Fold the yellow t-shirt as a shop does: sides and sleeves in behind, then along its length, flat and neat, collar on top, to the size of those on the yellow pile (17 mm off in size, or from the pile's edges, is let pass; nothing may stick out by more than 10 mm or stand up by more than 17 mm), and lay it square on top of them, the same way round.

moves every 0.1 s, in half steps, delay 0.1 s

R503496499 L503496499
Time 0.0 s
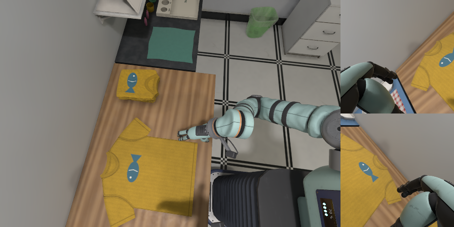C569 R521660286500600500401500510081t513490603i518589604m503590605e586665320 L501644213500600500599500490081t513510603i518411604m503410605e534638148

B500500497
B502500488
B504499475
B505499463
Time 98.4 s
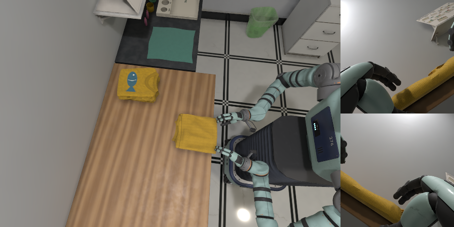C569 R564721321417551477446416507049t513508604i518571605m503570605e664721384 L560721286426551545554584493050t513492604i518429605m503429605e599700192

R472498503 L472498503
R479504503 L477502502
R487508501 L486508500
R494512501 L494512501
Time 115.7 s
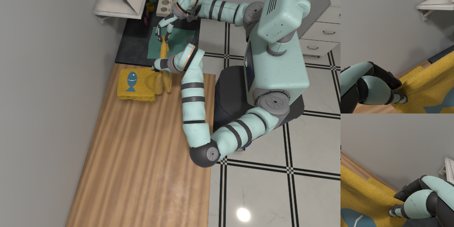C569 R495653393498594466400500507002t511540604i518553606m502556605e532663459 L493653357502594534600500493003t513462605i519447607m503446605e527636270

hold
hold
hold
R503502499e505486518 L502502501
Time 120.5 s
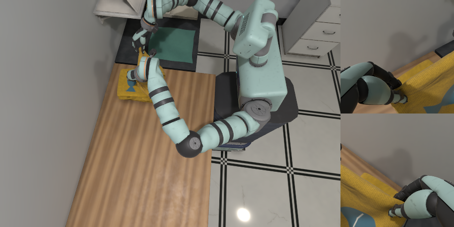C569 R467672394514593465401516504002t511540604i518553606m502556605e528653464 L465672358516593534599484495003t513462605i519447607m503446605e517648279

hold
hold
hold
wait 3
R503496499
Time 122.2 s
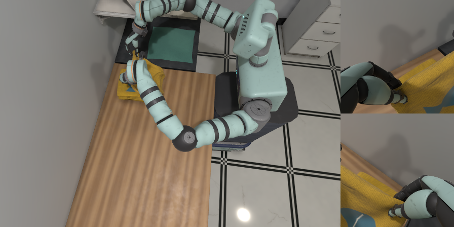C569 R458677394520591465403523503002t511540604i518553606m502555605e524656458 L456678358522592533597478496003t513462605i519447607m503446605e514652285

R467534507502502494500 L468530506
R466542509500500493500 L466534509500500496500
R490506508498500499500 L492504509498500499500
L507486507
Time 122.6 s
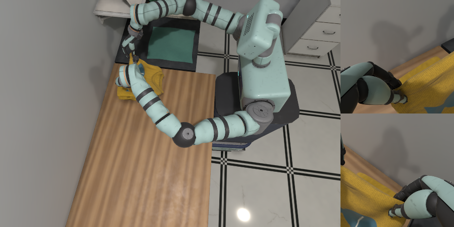C569 R454679392521591465403524503002t511540604i518553606m502555605e522658453 L451684358527590534596473496003t513462605i519447607m503446605e512656290

hold
hold
hold
R494504506498500499500
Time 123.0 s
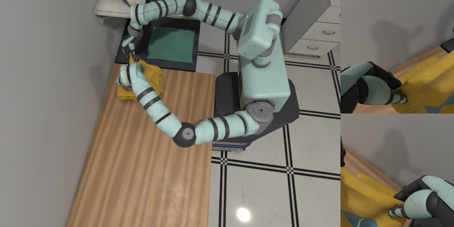C569 R454679392521591465403524503002t511540604i518553606m502555605e522658453 L453682358525591533597475496003t513462605i519447607m503446605e512655290

R496498502
R497492501 L494500506
R501488498
hold
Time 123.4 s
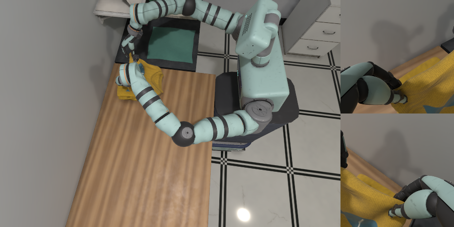C569 R454678392522591464403524503002t511540604i518553606m502555605e522657453 L452682359526591533597474496003t513462605i519447607m503446605e512655290

hold
hold
hold
hold
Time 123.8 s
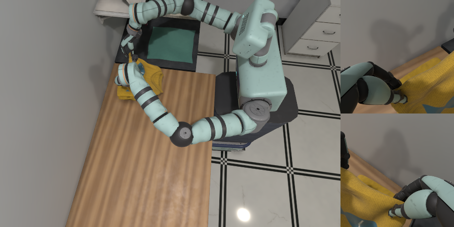C569 R454678392522591464403524503002t511540604i518553606m502555605e522656453 L451682359526591533597474496003t513462605i519447607m503446605e512655289

hold
hold
hold
hold
R504498500502500501500 L504496500502500501500
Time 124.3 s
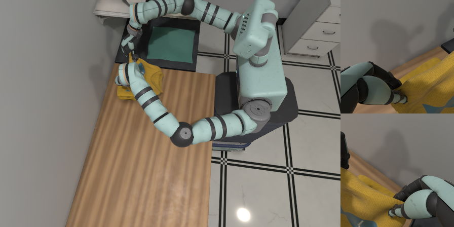C569 R454678392522591464403524503002t511540604i518553606m502555605e522656453 L451682359525591533597474496003t513462605i519447607m503446605e512654289

R505498503502500504500 L507494500501500503500
R505496503504500505500 L507492500500500507500
R505498503505500508500 L507492500499500509500
R505498503506500509500 L507492500501500510500
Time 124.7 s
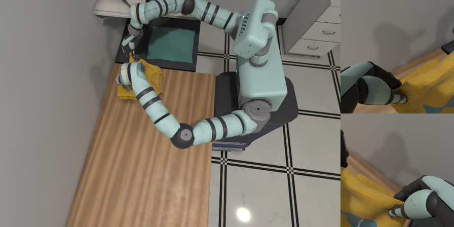C569 R455678392518593467402520503002t511540604i518553606m502555605e522656455 L452681359521592533598479496003t513462605i519447607m503446605e513654287

R504500505506500509500 L509492501502500511500
R504500505508498510500 L509494501501500513500
R505502503509498513500 L507494500500500514500
R505504503509500513500 L506494499500500514500
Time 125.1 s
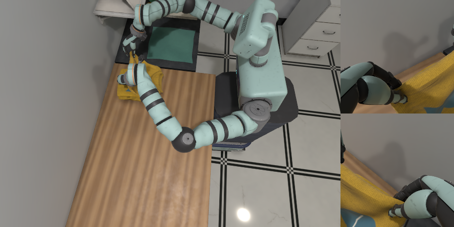C569 R455679394511596472401512504002t511540604i518553606m502555605e523656457 L453680359512593534599489496003t513462605i519447607m503446605e514655283

R505504503509500513500 L506496499500500514500
R504504500509500513500 L506498499500500514500
R504504500509500513500 L504500500500500514500
R504506500506500513500 L503504499500500514500
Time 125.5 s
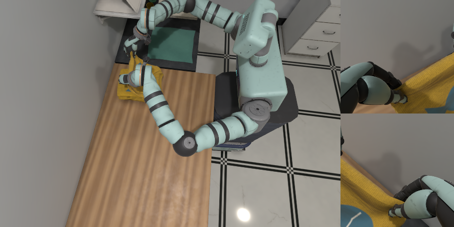C569 R455680394501598479400502504002t511540604i518553606m502556605e524657459 L453681359502594534600500496003t513462605i519447607m503446605e515656280

R502508501503500514500 L502508501500500514500
R500510500502500515500 L500512500500500514500
R500512500502500515500 L498514499500500514500
R498514499502500515500 L497518501501500513500
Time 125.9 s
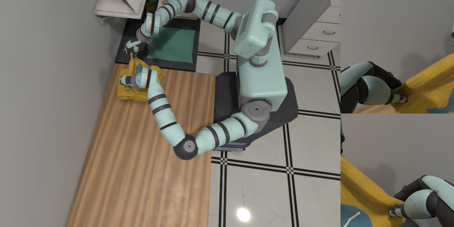C569 R454683394490598481401491504002t511540604i518553606m502556605e525660461 L453684359491593535599511496003t513461605i519446607m503446605e515659278

R496518500501500513500 L494522501501500510500
R490526501501500510500 L487528501500500507500
R483534501 L480534502
R478536501 L477536499
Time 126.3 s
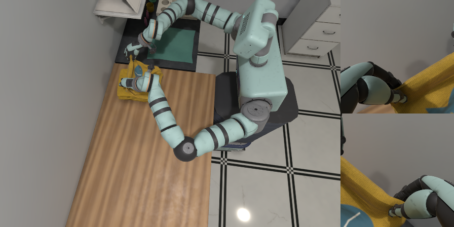C569 R452688394483597482401484504002t511540604i518553606m502556605e525663462 L450689359486593535599516496003t513461605i519446607m503446605e515662277

R476538501 L477536499501500498500
R476538501499500494500 L478536501500500493500
R476536501499500487500 L478532501500500488500
R477528502499500487500 L478526501499500487500
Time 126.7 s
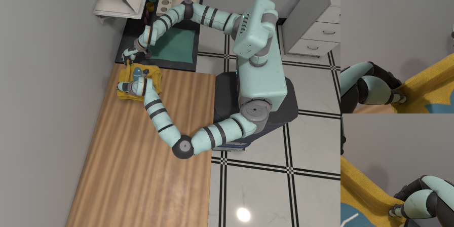C569 R445698395488598481401489504002t511540604i518553606m502556605e523669458 L444699359491593535599511496003t513461605i519446607m503446605e513668281

R480524502499500487500 L481522500499500487500
R486518500498500489500 L487516501500500488500
R488510500499500490500 L490510501501500491500
R491506499501500491500 L493506500500500493500
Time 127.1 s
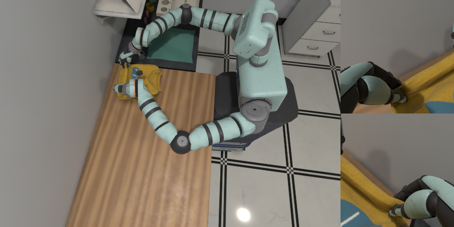C569 R441703395497598480400498504002t511540604i518553606m502556605e521671453 L440703360500594535600501496003t513461605i519446607m503446605e512670286

R493506500500500493500 L493504500500500493500
R494504501500500496500 L494502501
R496502502 L496502500499500497500
R499502502501500498500
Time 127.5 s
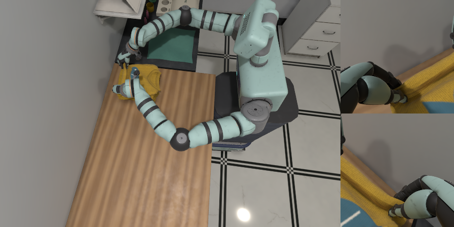C569 R440704395501598480400502504002t511540604i518553606m502556605e520670451 L439704360504594535600498495003t513461605i519446607m503446605e511670288

R500502500
hold
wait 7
R500498500 L500496500500498500500
R499494502499500497500 L500492500499498497500
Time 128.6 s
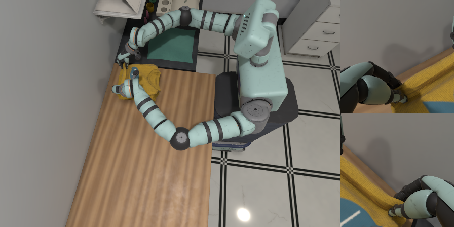C569 R440704395502598480400503504002t511540604i518553606m502556605e520670450 L439704359504594535600497496003t513461605i519446607m503446605e511670288

R497490501499498497500 L497490501
R496490500499498497500 L497490501499498497500
R494490501499498497500 L497490501500498496500
R496492502499498497500 L497494501500498496500
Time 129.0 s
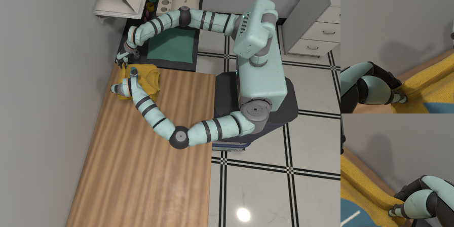C569 R439703395505598480400506503002t511540604i518553606m502556605e519669448 L438703360506594534600494497003t513461605i519446607m503446605e510668290

R494496501500498496500 L497496501499498497500
R493498500500498496500 L496496500499498497500
R493498500 L494498501500498496500
R493498500499498497500 L494498501500498496500
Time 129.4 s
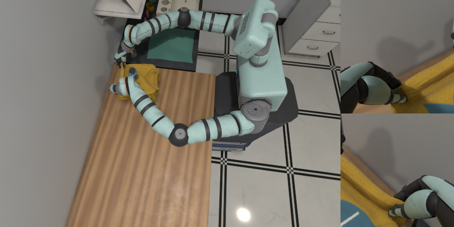C569 R437702395508598480400508502002t511540604i518553606m502556605e518669446 L436702360508594534600492498003t513461605i519446607m503446605e510668292

R494498501 L496498500499498497500
R496498502501498498500 L497498501
hold
hold
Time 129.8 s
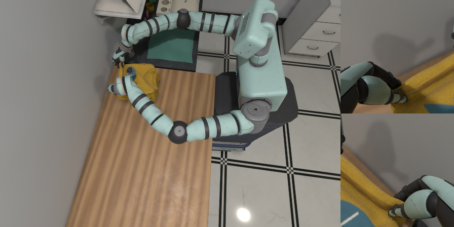C569 R435702395510597480401511500002t511540604i518553606m502555605e518668442 L435703360510593534599489499003t513461605i519446607m503446605e509668295

hold
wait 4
R502496501501500503500t507535477i499472486m502487494 L500496500t506463476i497530485m500511495
R497494501500500504500t504516491i499485493m501493497 L496494500500500504500t502482491i498517493m500505498
R494494501500500507500t502490499i500500498m501500499 L494492501500500507500t500509499i499501498m500498500
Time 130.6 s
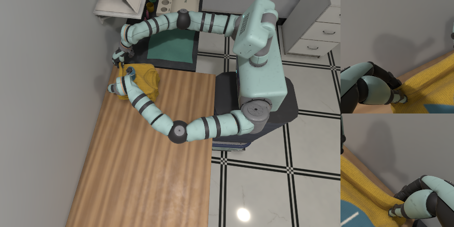C569 R435702395509598480400509500002t511540604i517553606m503556605e518669443 L434702360510593534599490499003t513462605i519447607m503446605e509668295

R493492500501500510500t501481500i500506499m500503500 L493492500501500510500t500518500i499495499m500496501
R493492500501500510500t502479500i501507500m500505501 L494492498501500510500t500519499i500493499m500495501
R496492500498500511500t501482499i501507500m500504501 L494492498501500510500t500517498i500493499
R497492501498500511500t500493500i500502501 L496494500501500510500t500506499i500497500m500499500
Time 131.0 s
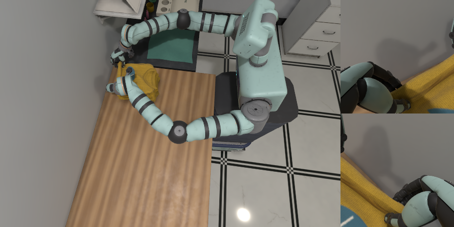C569 R432702396504598481400504500020t513525604i518557605m504557605e518669443 L432702360504594534600496499020t513475605i518444605m503442605e510668294

R497492501501502510500t499500500 L497494501500500512500t500501500
R497494501501502510500t500503501i500499500 L497494501498500511500t500498501i500501501
R497494501499500509500m500499500 L496494500499500509500t500498501i500501500
R498494499500500507500 L497494501500500507500
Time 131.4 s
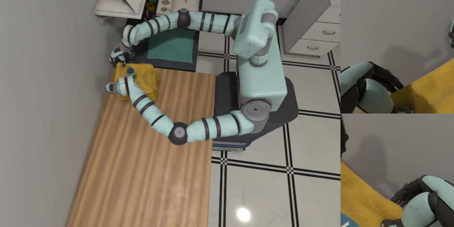C569 R431701396496598481400496501028t512518604i518559606m504559605e518669445 L430701360497594534600504499028t513482604i518440605m503441606e510669293

R500496500501500506500 L500494500501500506500
L501496498
R503496499499500502500
hold
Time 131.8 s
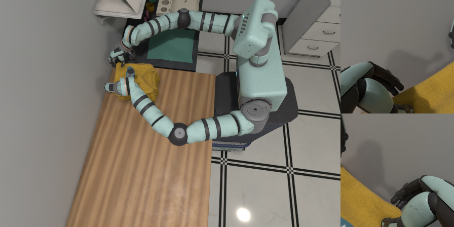C569 R430700396492598481400492501026t513520605i518559605m504558605e518670446 L429700360493594535600508499026t513480605i518441605m503441606e510669293

hold
R503496499501500503500 L502494501500502504500
R502494501500500507500 L500494500500502507500
R500492500500502512500 L498492499500500512500
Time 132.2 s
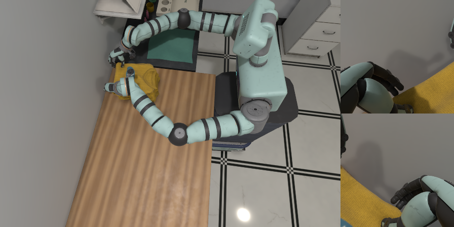C569 R429700395490598480400490501026t513520605i518559605m504558605e519670446 L429700360492593535600510498026t513480605i518441605m503441606e510669292

R499490502499502513500 L497490501500500514500
R499488502500502514500 L499490502500502514500e499500497
R498488499500500514500 L499490502500500514500
R499488497500500514500e501500506 L499486502500500514500
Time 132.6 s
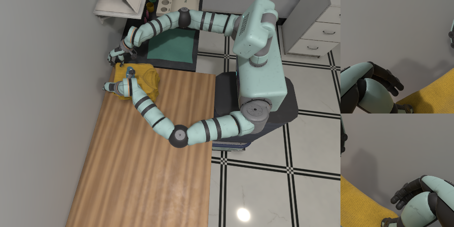C569 R428698396480596481402480502026t513520605i518559605m504558605e519671449 L428699360482592535598520498026t513480605i518441605m503441606e510669290

R501486498499500516500 L499484502500500514500
R500484500500500514500 L500484500500500514500
R500484500500500514500 L502486501500500514500
R503488499500500512500 L502488501500500512500
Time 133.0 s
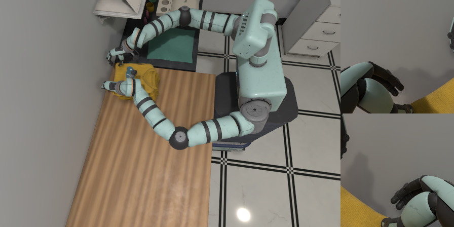C569 R427696395469593481405469502026t513520605i518559605m504558605e520671452 L426696360472589535595530498026t513480605i518441605m503441606e511670288

R503490499500500507500 L502490501500500507500
L502492501500500504500
hold
hold
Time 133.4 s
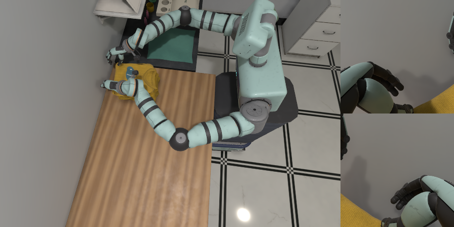C569 R427695395465592481406465502026t513520605i518559605m504558605e520672452 L426695361468588535594535498026t513480605i518441605m503441606e511670288

Lt507507500
Lt515521499
Lt515526499
Lt515522498
